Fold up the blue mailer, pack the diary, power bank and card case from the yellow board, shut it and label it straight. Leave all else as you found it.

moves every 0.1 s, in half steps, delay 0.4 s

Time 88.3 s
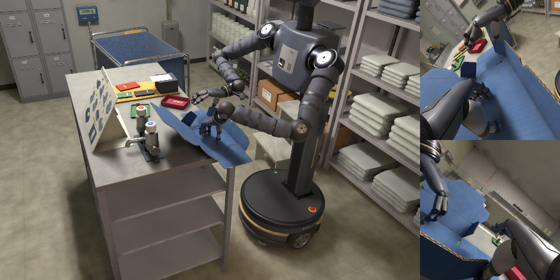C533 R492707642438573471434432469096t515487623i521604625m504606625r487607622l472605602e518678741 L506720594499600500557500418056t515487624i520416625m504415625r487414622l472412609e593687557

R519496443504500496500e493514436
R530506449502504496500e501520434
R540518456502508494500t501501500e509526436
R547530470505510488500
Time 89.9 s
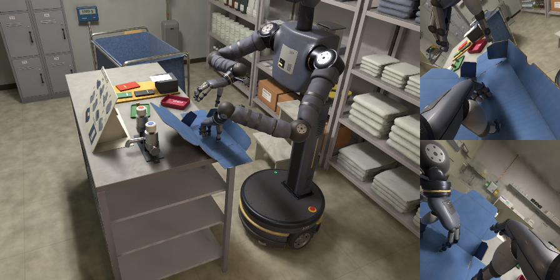C533 R498691631456586475425449457096t515488623i521604625m504606625r487607622l472605602e511674729 L506720593499600500557501418056t515487624i520416625m504415625r487414622l472412609e593687557

R494552584487492523500
R495548570489492519500
R496538552493494512500
R495522526496498506500
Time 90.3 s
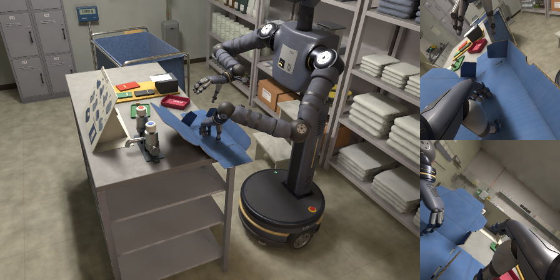C533 R496696651444575467435434462096t515488623i521604625m504606625r487607622l472605602e521670756 L506720593499600500557501418056t515487624i520416625m504415625r487414622l472412609e593688557

hold
R498500496500500500500
R498500496
hold
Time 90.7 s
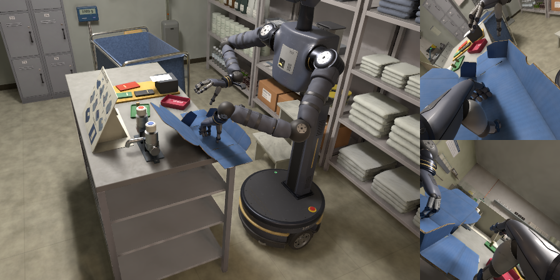C533 R496703663438567460444426463096t515488623i521604625m504606625r487607622l472605602e530666768 L506720594499600500557501418056t515487624i520416625m504415625r487414622l472412609e593687557

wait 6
R500524498t500510502i500495501m500492500r500491500l500494503
R500550500i500495501m500490500r500489500l500492504
R498570498i500496500m500495500r500495500
R492574494i500501499m500496500r500497500l500501500
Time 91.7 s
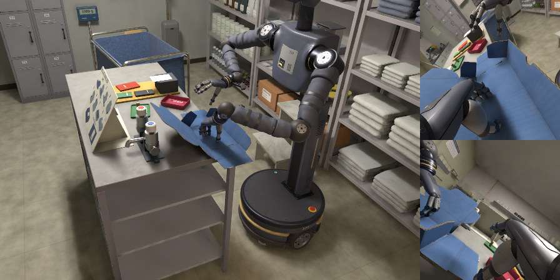C533 R496703663438567459444426463096t515488623i521604625m504606625r487607622l472605602e530666768 L506720593499600500557501418056t515487624i520416625m504415625r487414622l472412609e593687557

R479552489500500500500i500504498l500500501e493522478
R469522485t500499500i500506498m500501500
R465504482t500508501i500504499m500498500
R467494483t500500499i500506498m500499500
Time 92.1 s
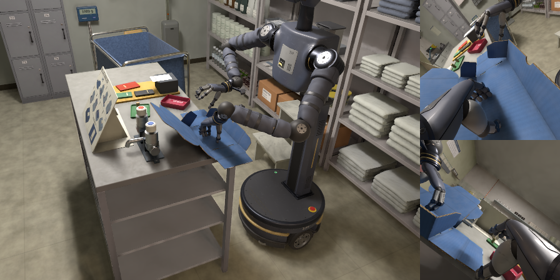C533 R496714663438567459444426463084t516497625i521595627m504598625r487598622l472597606e531672765 L506720593499600500557501418056t515487624i520416625m504415625r487414622l472412609e593687557

R477466489i500503498
R488436495t500496499i500503498
R497422484502500498500t499499500
R501420470504500494500i500504498e477476489
